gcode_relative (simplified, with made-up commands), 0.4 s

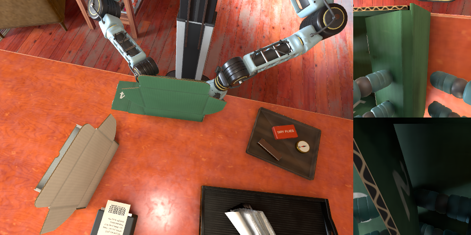R 458 -101 -6, 1 1 -100, -9 100 1, 0, tips 19 -6 108, 19 8 108, -19 6 106, -19 -7 105. L 434 119 52, 2 -31 -95, -8 95 -31, 34, tips 19 24 109, 19 -26 110, -19 -26 110, -19 25 110. Base. Camera 826 77 744, -38 -7 -92, -22 98 2

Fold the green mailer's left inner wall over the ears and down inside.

T1 G91 G1 X1.6 Y0.9 Z3.2 A0.1 B-0.3 C0.0 S0.0
T2 G91 G1 X2.8 Y4.4 Z8.0 A-0.1 B-0.1 C0.0 S36.9
T2 M100 (middle) 0.0 1.6 -0.5
